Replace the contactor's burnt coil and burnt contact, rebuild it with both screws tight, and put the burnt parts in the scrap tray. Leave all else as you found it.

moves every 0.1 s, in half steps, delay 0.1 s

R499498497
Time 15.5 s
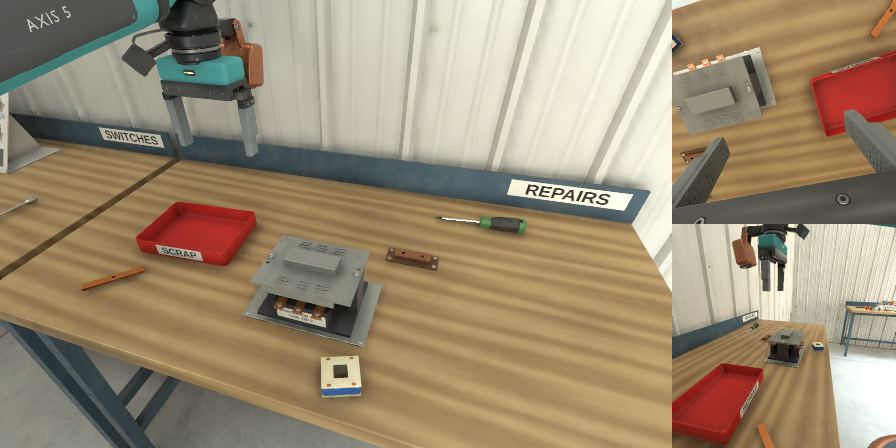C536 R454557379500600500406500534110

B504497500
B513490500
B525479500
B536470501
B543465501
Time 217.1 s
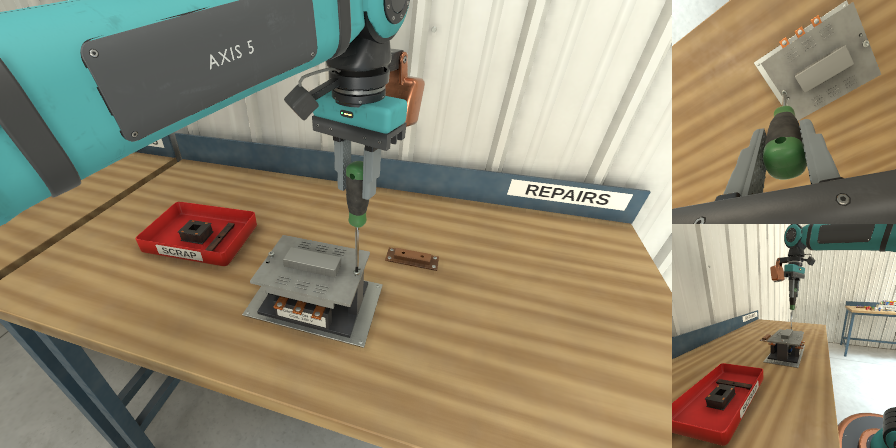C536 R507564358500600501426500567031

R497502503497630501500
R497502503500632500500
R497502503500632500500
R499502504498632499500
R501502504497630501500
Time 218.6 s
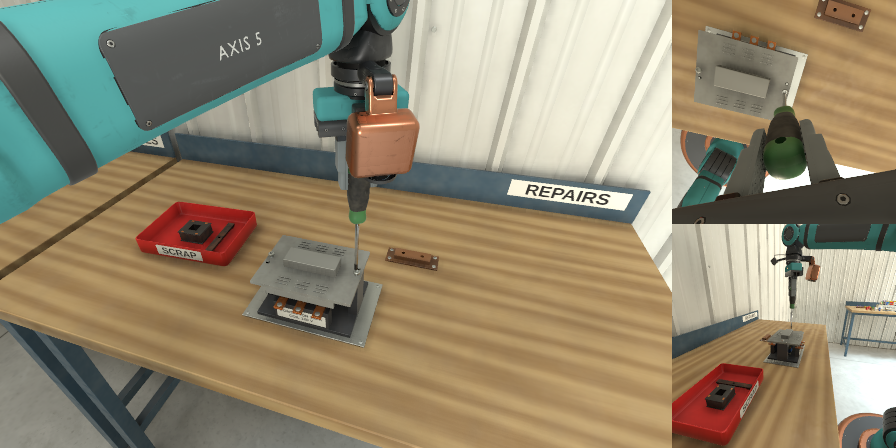C536 R507563360500600500596500527031

R493498496501372498500
R494496494501372498500
R496496494501372498500
R496496492500370500500
R498498493500370500500
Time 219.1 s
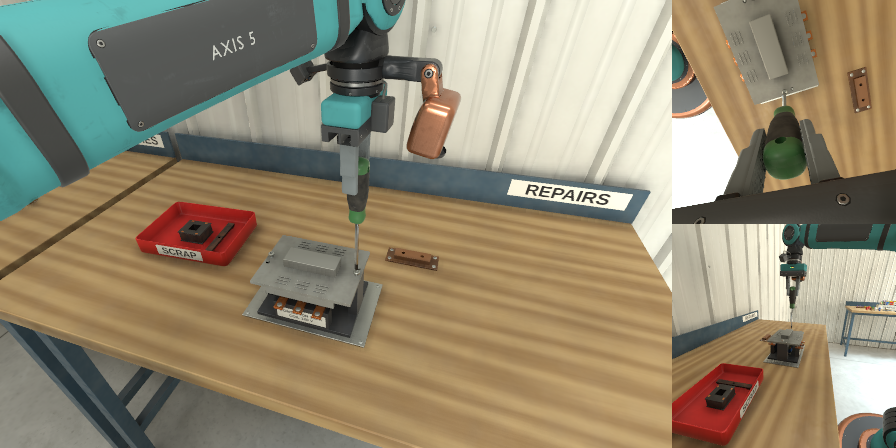C536 R506563359500600500529500596031

R499498491502370501500
R500498494502370501500
R500496494500370500500
R502498494500372500500
R502498494500372500500
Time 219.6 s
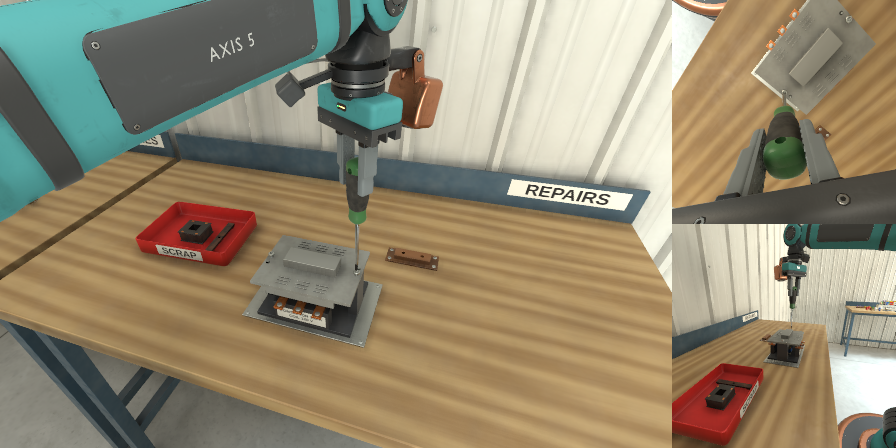C536 R507563358500600500433500575031

R504498495502370501500
R503496497502370501500
R503496497500370500500
R505498497500370500500
R504498499500370500500
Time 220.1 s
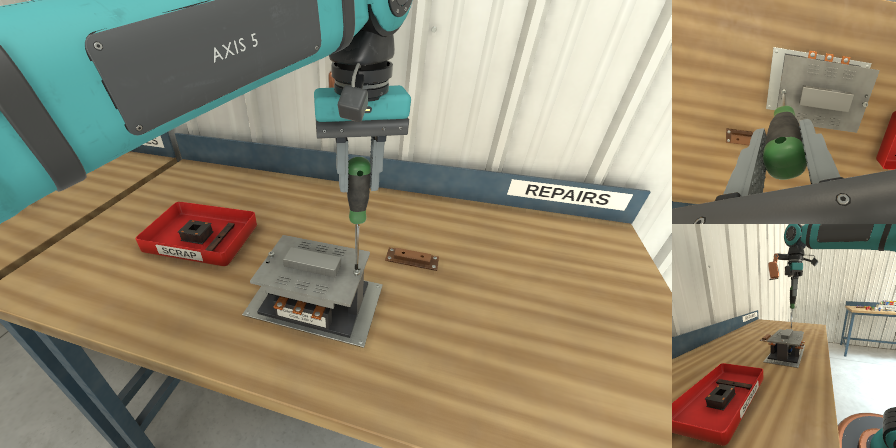C536 R508563357500600500402500483031

R504498501500370500500
R501496503500372500500
R501496503500372500500
R501496503500370500500
R501498504500370500500
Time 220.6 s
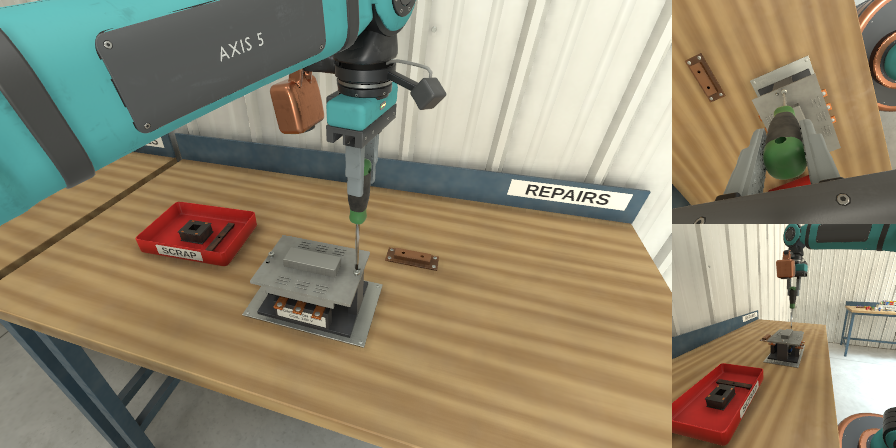C536 R509563358500600500463500407031

R499502504500390500500
R497508501500434500500
R499512497500494500500
R497508495500558500500
R498504493500602500500
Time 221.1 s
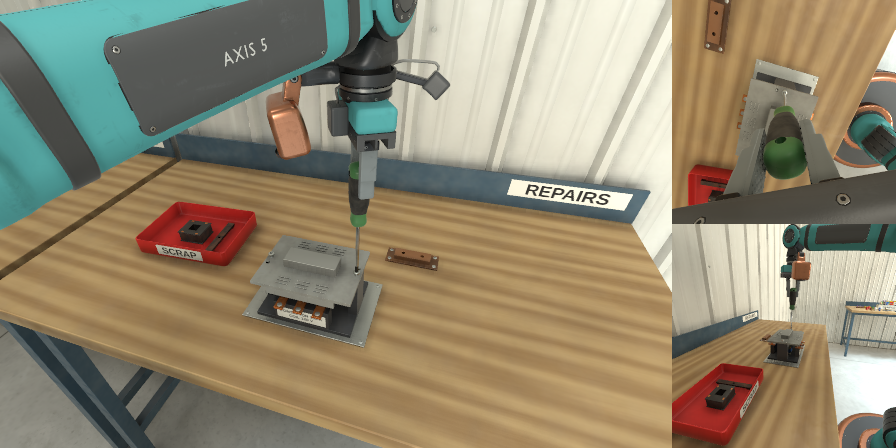C536 R509564359500600500516500401031

R496502494498624499500
R496502494498630499500
R496502494500632500500
R494502492500632500500
R494502494500632500500
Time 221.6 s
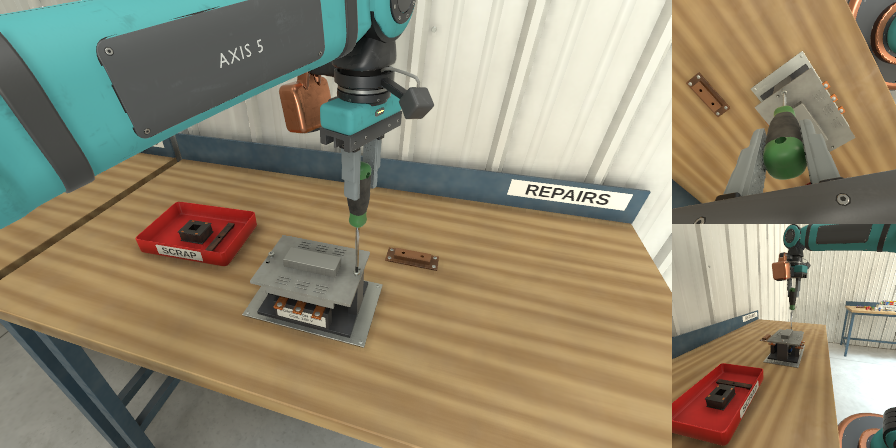C536 R508564358500600500428500430031

R493502496500632500500
R492502497498632499500
R492502497498632499500
R494502500498632499500
R494502500500632500500
